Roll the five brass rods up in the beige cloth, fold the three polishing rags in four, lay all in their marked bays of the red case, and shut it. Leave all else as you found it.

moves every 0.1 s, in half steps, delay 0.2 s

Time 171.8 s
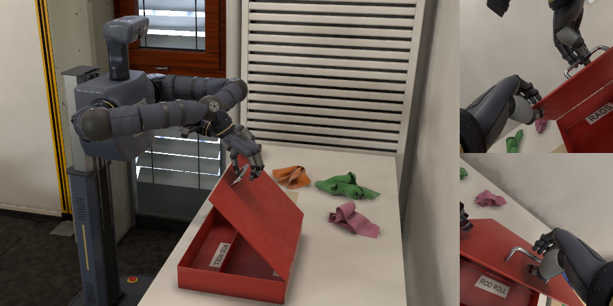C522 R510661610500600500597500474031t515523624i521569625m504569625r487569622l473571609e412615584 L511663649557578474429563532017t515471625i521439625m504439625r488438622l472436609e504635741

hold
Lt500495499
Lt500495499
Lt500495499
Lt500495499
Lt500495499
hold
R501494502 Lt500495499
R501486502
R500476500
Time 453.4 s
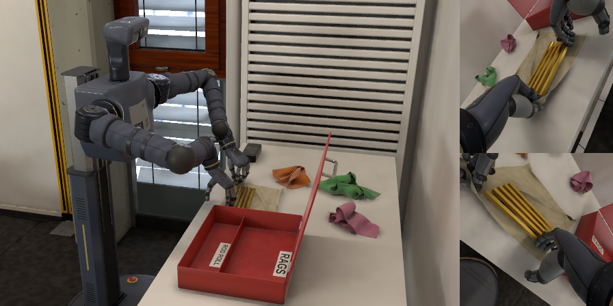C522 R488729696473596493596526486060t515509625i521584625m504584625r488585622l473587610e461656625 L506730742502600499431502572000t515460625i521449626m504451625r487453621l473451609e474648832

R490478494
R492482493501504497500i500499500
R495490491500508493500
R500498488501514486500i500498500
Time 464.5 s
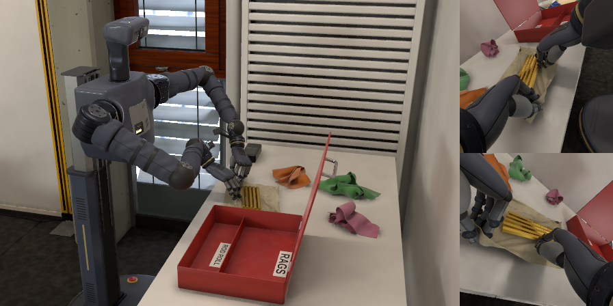C522 R497731715511599496591488461000t522579606i518597627m505585625r487584622l472587609e459681647 L502730744472594481449502586000t515459625i521448626m504450626r487453621l473451609e471645834

R498500501m499500500
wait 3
R503500501t493463520i504500500m500495500r500495500l500495500
R507498500
R512496500m500495500
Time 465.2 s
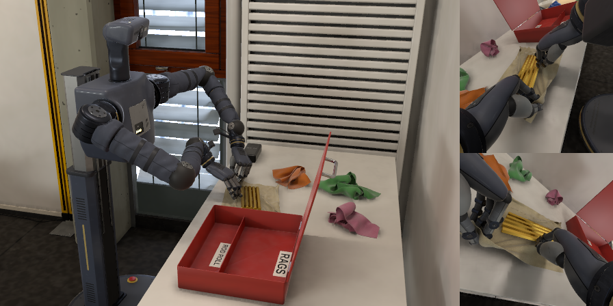C522 R497730715511599496591488461000t522580604i518600626m504585625r487584622l472587609e459680647 L502730744472594481449502586000t515459625i521448626m504450626r487453621l473451609e471645834

R513498499499500498500m500495500r500495500l500496500
R514498501i500504498m500495500r500495500l500496500
R513498502i500506498m500495500r500494499l500496500
R512498500t500499500i500508498m500495500r500494499l500496500
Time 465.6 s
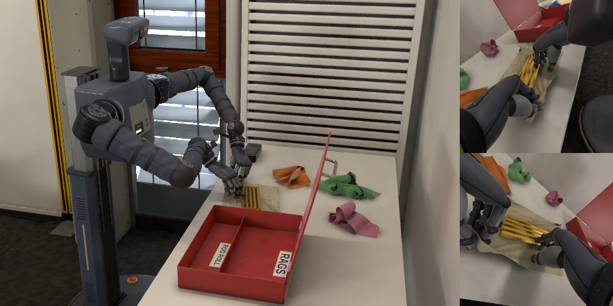C522 R500730715511599495591488461027t515544624i521595627m504578625r487578622l472581609e459680647 L502730744472594481449502586000t515459625i521448626m504450626r487453621l473451609e471645834

R510498501i500508498m500495500r500494500l500496500
R509498500m500495500l500495500
R507500500501500497500m500495500r500495500l500495500
R504500500m500495500r500495500l500495500
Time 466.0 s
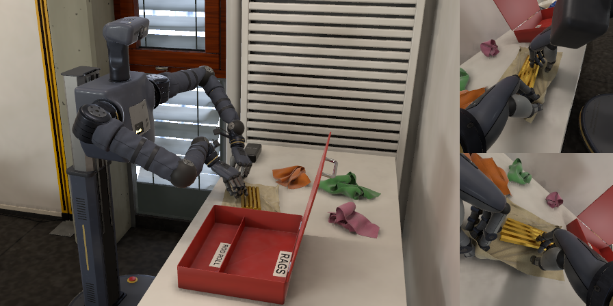C522 R502730715511599495591488461029t515543624i521602625m504572625r487571622l472575609e460679648 L502730744472594481449502586000t515459625i521448626m504450626r487453621l473451609e471645834

R503500501m500495500r500494500l500495500
Rt500498500m500495500r500495500l500495500
R500502500m500495500r500495500l500495500
R500508500m500495500r500495500l501494500
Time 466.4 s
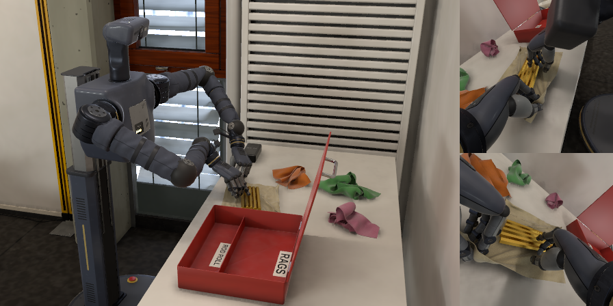C522 R504730715513599496591487461026t515543624i521603625m504566625r487565622l472569609e460678648 L502730744472594481449502586000t515459625i521448626m504450626r487453621l473451609e471645834

R500512500m500495500r500495500l501494500
R498510501m500495500r500494500l500494500
R499506498m500495500r500494500l500495500
R499504498m500494500r500494500l500495500
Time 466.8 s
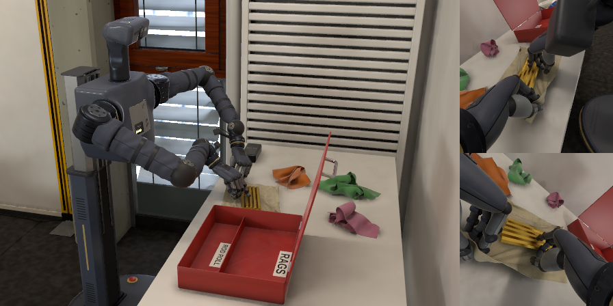C522 R504731715513599496591487461025t515541624i521604625m504560626r487559622l473562609e460679648 L502730744472594481449502586000t515459625i521448626m504450626r487453621l473451609e471645834

Rm500494500r500494500l500494500
Rm500494499r500494500l500494500
Rm500494499r500495500l500494500
Rm500495500l500494500
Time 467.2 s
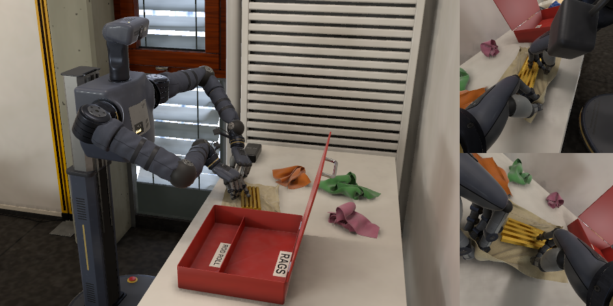C522 R503732715513599496591486461022t515542624i521604625m504553626r487551622l472555609e460679648 L502730744472594481449502586000t515459625i521448626m504450626r487453621l473451609e471645834

Rt501507498i500496501m500499499r500524500l499514501
Ri500495502m500499499r500524500l501523500
Rt501507498r501520499l501521499
R500504500
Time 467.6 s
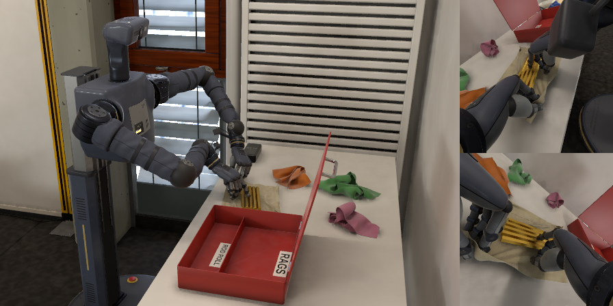C522 R503732715513599496591486461019t515543624i521604625m504550625r486558623l471557611e460679648 L502730744472594481449502586000t515459625i521448626m504450626r487453621l473451609e471645834

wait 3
R499504498499500503500
Rt499502499
hold
hold
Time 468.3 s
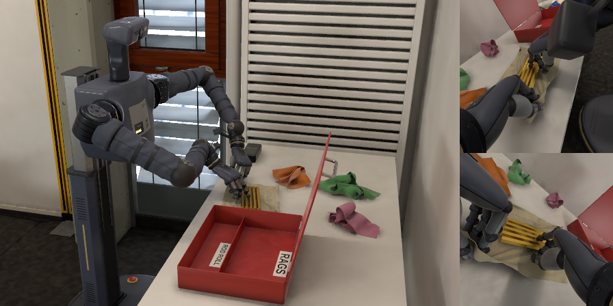C522 R504732715514599495591486461014t516547623i521602625m504550625r488571621l472573609e460679648 L502730744472594481449502586000t515459625i521448626m504450626r487453621l473451609e471645834

hold
R498504501
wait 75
R497494495500500500500 L500498500
R496484493499498498500e499500489 L500494500
R496478493498498497500
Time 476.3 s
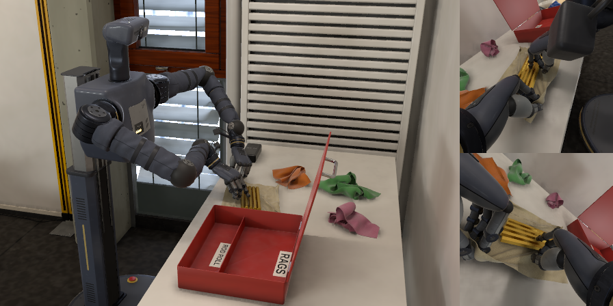C522 R504731715514599495591486461013t516547623i521602626m504550625r488571621l472573609e460679648 L502730744472594481449502586000t515459625i521448626m504450626r487453621l473451609e471645834

R494478494498498497500t500503499i499500500m500498499 L498494501
R497486495t500504499i500499500m500497499
Rt499496502i500502499m500501500r500495500l500495500
Ri501501499m500501500
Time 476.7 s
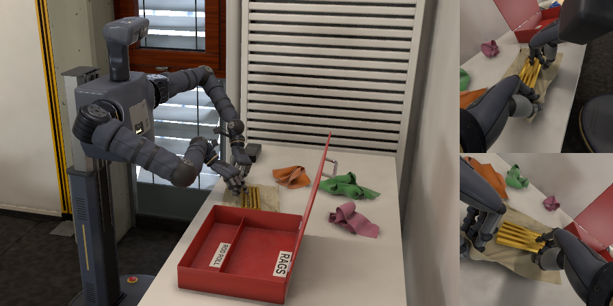C522 R503727714516599494591483463011t516548622i520598627m504550625r488571621l472573609e460678646 L502729744472594481449502586000t515459625i521448626m504450626r487453621l473451609e471645835

Ri500499499m500501500l500495500
Rr500495500l501495500
Ri500497499r500495500l501495500
Rt499497500i500497500l500495500
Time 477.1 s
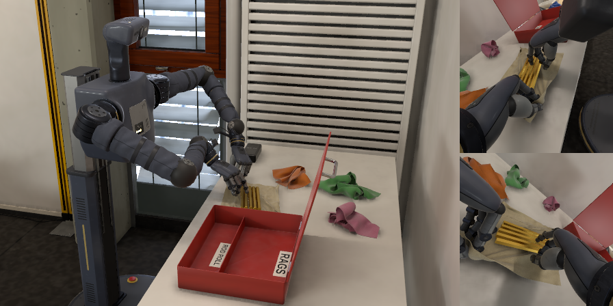C522 R503727714516599494591483463014t516545624i521597626m504551625r488566621l472568609e460678646 L502729744472594481449502586000t515459625i521448626m504450626r487453621l473451609e471645835

Ri500496500r500495500l500495500
Ri500495500r500495500l500495500
Rt499488500i500477500m500512500r500506500l500507500 L500498500
R496498500500498496500t499477500i500482500m500524501r500510500l500515500 L502496499
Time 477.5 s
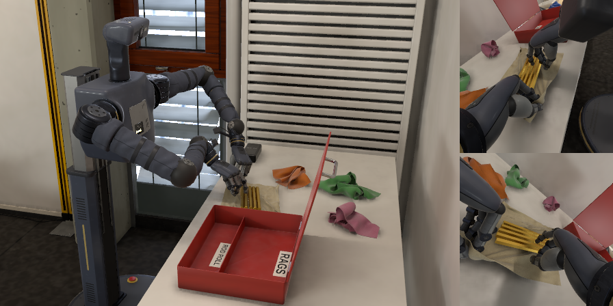C522 R503727714516599494591483463014t516543624i521593626m504551625r488560622l472561609e460678646 L502729744472594481449502586000t515459625i521448626m504450626r487453621l473451609e471645835

R490494499498496492500t500479500m500521500l500514500 L506492499
R486492496496494489500m500513500r500510500l500509500e508480493 L511488496
R482490497497492486500e516464496 L516484496
R479490496496492484500e519458501 L519484496
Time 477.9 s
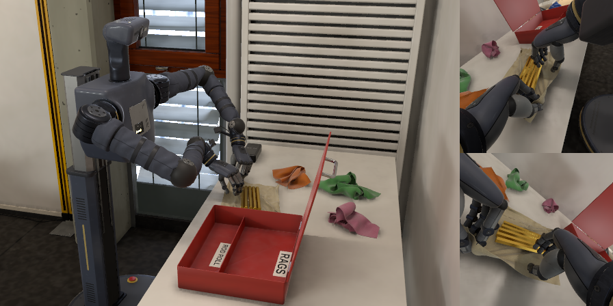C522 R502726714520598493591479465036t515522624i521574626m504572626r488569622l472574609e460678645 L503728744472594481449502586000t515459625i521448626m504450626r487453621l473451609e471645834

R479492496494494485500e518456508 L519484496
R479492496494492485500e519454512 L516484496
R481492495496492484500e517456513 L516484496
R484492496496494489500e513464515 L514488497
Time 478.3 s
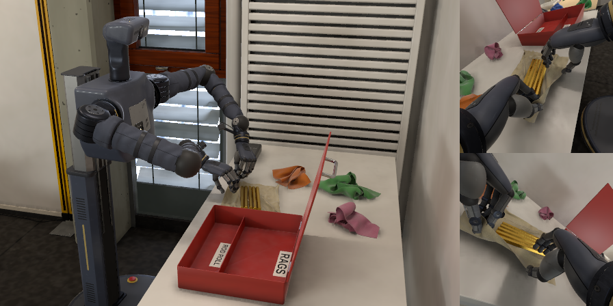C522 R498724712532594491590467472039t515520624i521574626m504574626r488575622l472576609e464669645 L507724743471594481449502586000t515459625i521448626m504450626r487453621l473451609e472644834

R489494497498496492500e508476514 L510492497
R495498499498498497500e504488507 L503496498
hold
R498500501500500500500
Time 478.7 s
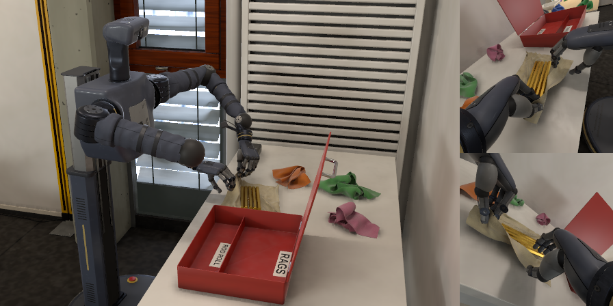C522 R495723712541591490588458476039t515520624i521574626m504574626r488575622l472576609e467661648 L510722742472594481449502586000t515459625i521448626m504450626r487453621l473451609e473643833

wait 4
L498498501
hold
hold
hold
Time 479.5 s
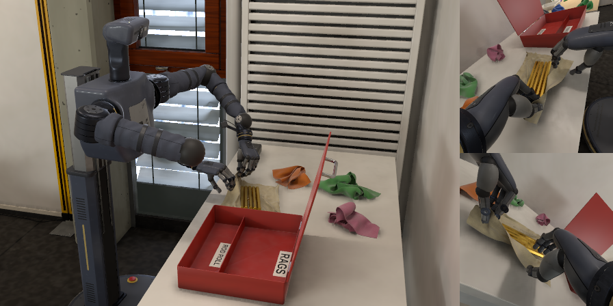C522 R495723712541591490588458476039t515520624i521574626m504574626r488575622l472576609e467661649 L510722742472594481449502586000t515459625i521448626m504450626r487453621l473451609e473643833

R501504506
R502508512
R505512520
R507516524
R505516520
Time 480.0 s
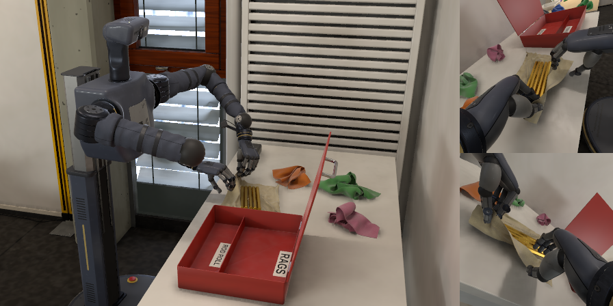C522 R495724713541591490588458476039t515520624i521574626m504574626r488575622l472576609e467661650 L510722742472594481449502586000t515459625i521448626m504450626r487453621l473451609e473643833

R505512518
R510512513
R513512506
R521508500
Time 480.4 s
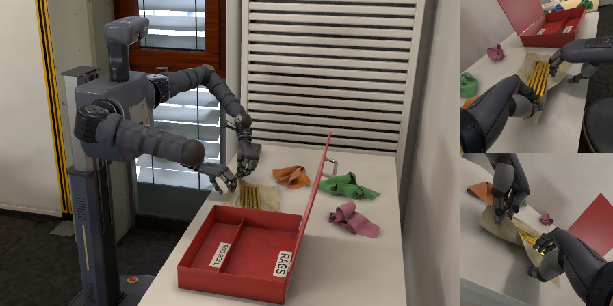C522 R497727718541591490588458476039t515520624i521574626m504574626r488575622l472576609e467664655 L510722742472594481449502586000t515459625i521448626m504450626r487453621l473451609e473643833

R525504495
R524502489
R521500484
R516500484
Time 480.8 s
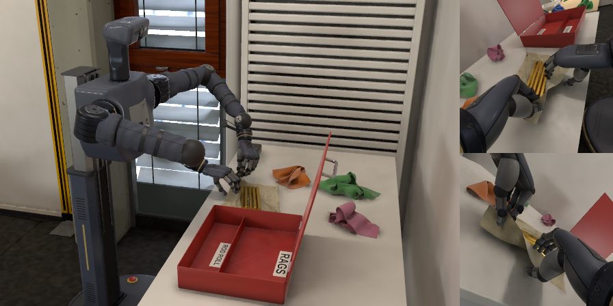C522 R501729718541591490588458477039t515520624i521574626m504574626r488575622l472576609e467664655 L510722742472594481449502586000t515459625i521448626m504450626r487453621l473451609e473643833

R511500487
R505500493
hold
hold
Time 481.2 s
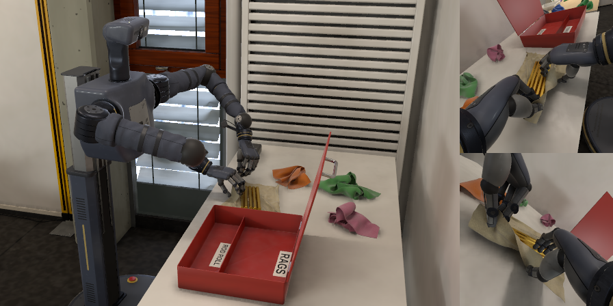C522 R505729715541591490588458476039t515520624i521574626m504574626r488575622l472576609e467662653 L510722742472594481449502586000t515459625i521448626m504450626r487453621l473451609e473643833

hold
R494494501t500495500i500505500m500506500r500505500l500506500
R489488504
R485488511
R485492518t500498500
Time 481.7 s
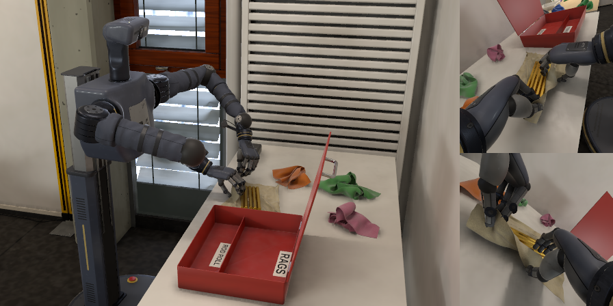C522 R504729715541591490588458476041t515519624i521575626m504575626r488576622l472577609e467662652 L510722742472594481449502586000t515459625i521448626m504450626r487453621l473451609e473643833

R489498525
R496502532e496516525
R501502534e495518528
R508502530e497512527
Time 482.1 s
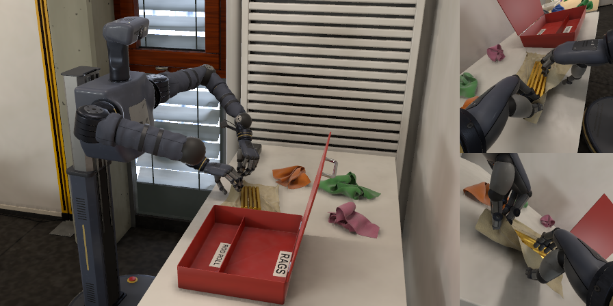C522 R501727719541591490588458476049t515515624i521579626m504580626r488580622l472582609e467662655 L510722742472594481449502586000t515459625i521448626m504450626r487453621l473451609e473643833

R517504525e498508524
R523504519e498506517
R527502507
R532502496
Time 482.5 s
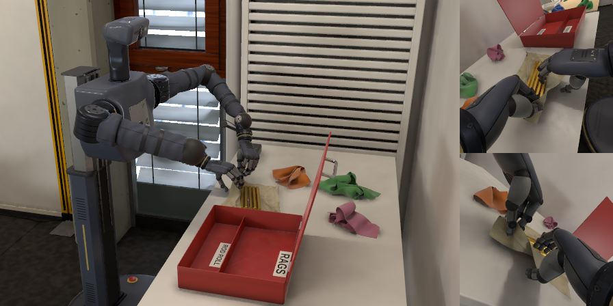C522 R503728725541591490588458476050t515515624i521579626m504580626r488580622l472582609e467665661 L510722742472594481449502586000t515459625i521448626m504450626r487453621l473451609e473643833

R532502491
R528500489
R519500489
R509500488
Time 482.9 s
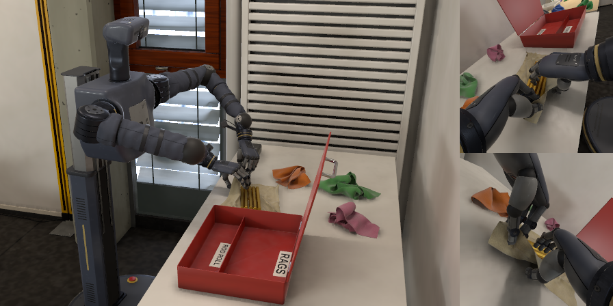C522 R510728726540591490588458476050t515515624i521579626m504580626r488580622l472582609e467665661 L510722742472594481449502586000t515459625i521448626m504450626r487453621l473451609e473643833

R499500482
R495500475
R494498465
R492498461
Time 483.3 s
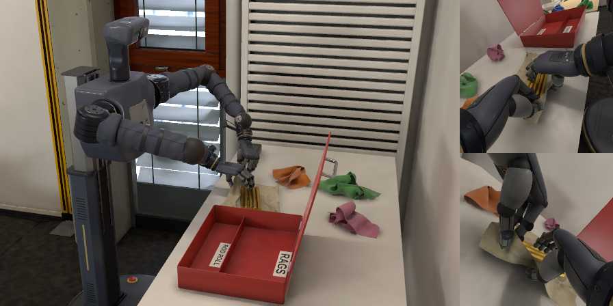C522 R512728723541591490588458477050t515515624i521579626m504580626r488580622l472582609e467664659 L510722742472594481449502586000t515459625i521448626m504450626r487453621l473451609e473643833

R492500466
R493500476
R497500486
hold
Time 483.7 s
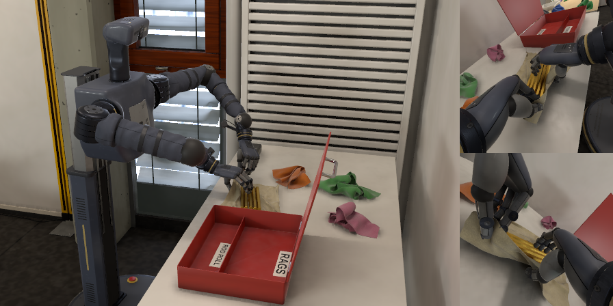C522 R511728715541591490588458476050t515515624i521579626m504580626r488580622l472582609e467662652 L510722742472594481449502586000t515459625i521448626m504450626r487453621l473451609e473643833

hold
hold
R500500496e502492499
R499500489e502488496
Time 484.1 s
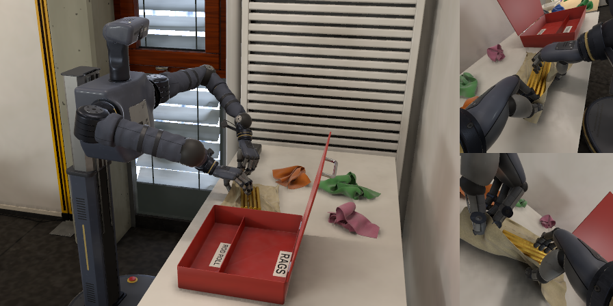C522 R510728713541591490588458476050t515515624i521579626m504580626r488580622l472582609e467662650 L510722742472594481449502586000t515459625i521448626m504450626r487453621l473451609e473643833

R497500483
R496500477
R497500474
R497500474e500486484
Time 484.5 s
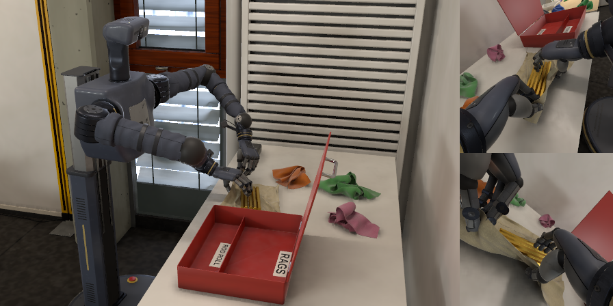C522 R510728710541591490588458476050t515515624i521579626m504580626r488580622l472582609e467660649 L510722742472594481449502586000t515459625i521448626m504450626r487453621l473451609e473643833

R495500475e501484486
R495498475e500486484
R495500475e499488482
R497500474e499486482
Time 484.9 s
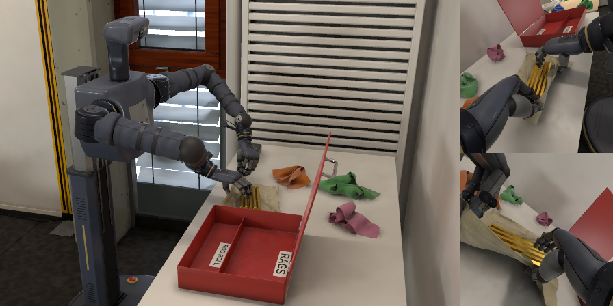C522 R509728705541591490588458476050t515515624i521579626m504580626r488580622l472582609e467657645 L510722742472594481449502586000t515459625i521448626m504450626r487453621l473451609e473643833

R495500475e498490485
R495500475e499486487
R496500477e499484487
R496498477e498486485
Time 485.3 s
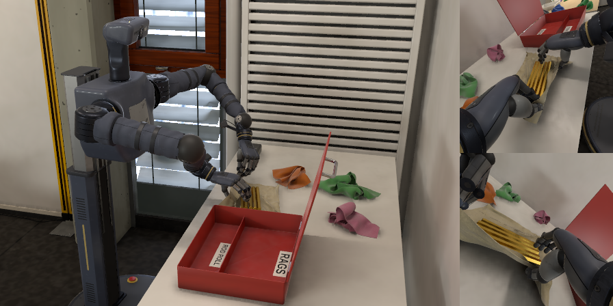C522 R508728699541591490588458476050t515515624i521579626m504580626r488580622l472582609e467655641 L510722742472594481449502586000t515459625i521448626m504450626r487453621l473451609e473643833

R495500475e498486485
R495500475e499486489
R496500481e500486491
R497500486e500490496
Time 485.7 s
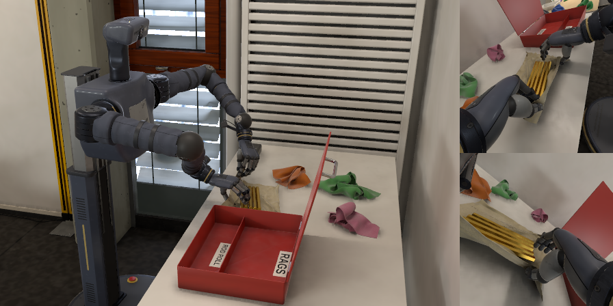C522 R507728694541591490588458476050t515515624i521579626m504580626r488580622l472582609e467651638 L510722742472594481449502586000t515459625i521448626m504450626r487453621l473451609e473643833

hold
hold
hold
hold
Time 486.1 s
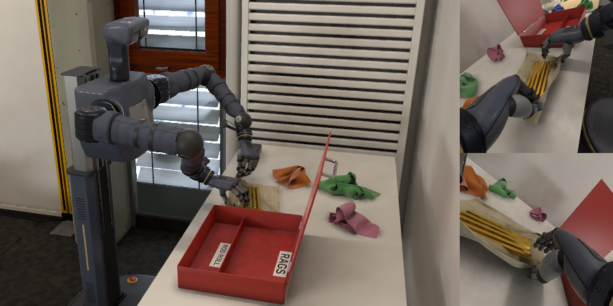C522 R507728692541591490588458476050t515515624i521579626m504580626r488580622l472582609e467649636 L510722742472594481449502586000t515459625i521448626m504450626r487453621l473451609e473643833

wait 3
R497500499t500505500i500495500m500494500r500495500l500496500
R493500500
R489502501t500505500i500495500m500494500r500495500l500496500
R488504502t500504500i500494500m500494500r500495500l501496500
R485504502t500504500i500494500m500494500r500495500l501496500
R485502502i500494500m500494500r500495500l500496500e502498508
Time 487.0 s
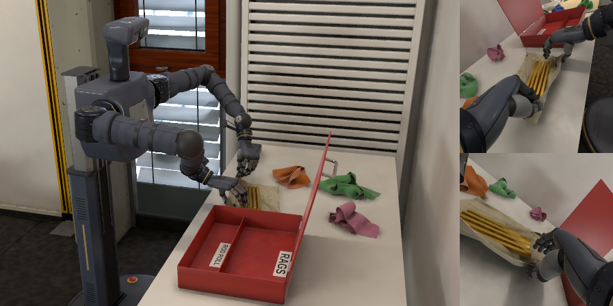C522 R506729692541591490588458476040t515519624i521574626m504574626r488575622l472578609e467649636 L510722742472594481449502586000t515459625i521448626m504450626r487453621l473451609e473643833

R487502501t500504500i500494500m500494500r500495500l500496500e503494510
R487502501t500504500i500494500m500494500r500495500l500496500
R488502502t500504500i500494500m500494500r500495500l500495500
R492502502t500504500i500494500m500494500r500495500l500495500
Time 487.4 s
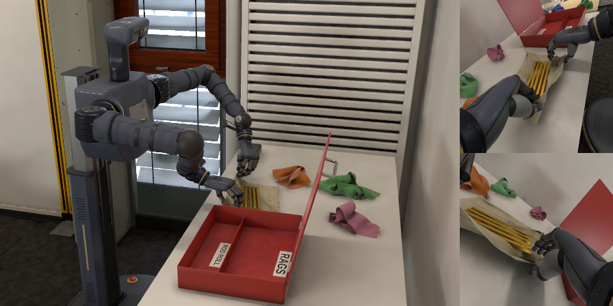C522 R503729692541591490588458476029t515523624i521567626m504567626r488569622l472574609e467649638 L510722742472594481449502586000t515459625i521448626m504450626r487453621l473451609e473643833

R496500500t500504500i500494500m500494500r500495500l500495500
Rt500504500i500494500m500494500r500495500l500495500
Rt500505500i500494500m500494500r500495500l500495500
Rt500505500i500494500m500494500r500495500l500494500
